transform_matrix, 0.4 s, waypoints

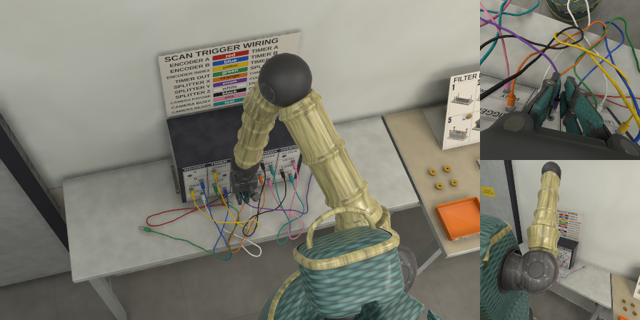R 562 -210 113, 2 -1 -100, 44 90 0, 11. Base. Camera 11 340 1729, 36 -34 -87, -65 -76 3
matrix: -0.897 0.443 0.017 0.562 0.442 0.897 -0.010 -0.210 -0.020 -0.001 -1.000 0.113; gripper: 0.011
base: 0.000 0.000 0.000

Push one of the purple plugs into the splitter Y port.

matrix: -0.897 0.443 0.010 0.571 0.442 0.897 -0.004 -0.215 -0.011 0.000 -1.000 0.111; gripper: 0.000
